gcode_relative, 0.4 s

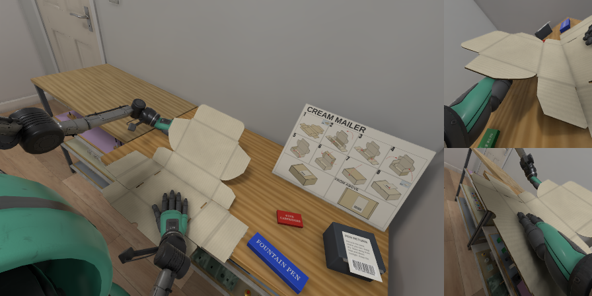R 364 -52 709, 23 26 -94, 70 62 35, 33, tips 56 104 75, 27 146 94, 5 157 96, -17 149 93, -39 125 83. L 629 136 785, 19 -40 -90, -36 82 -44, 30, tips 55 -104 75, 27 -143 97, 4 -153 102, -18 -145 98, -39 -120 88. Base. Camera 103 -330 1354, 70 36 -62, 55 -82 14

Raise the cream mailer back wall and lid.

T1 G91 G1 X0.0 Y0.0 Z0.0 A0.0 B0.0 C0.0 S17.5
T1 M100 (thumb) -1.3 0.7 -0.1
T1 M100 (index) -0.6 -3.8 3.8
T1 M100 (middle) -1.3 -3.8 5.2
T1 M100 (ring) -0.8 -0.7 0.8
T1 M100 (little) -0.1 -0.7 0.2
T2 G91 G1 X-43.9 Y-4.1 Z52.3 A0.3 B-0.2 C-10.2 S29.4
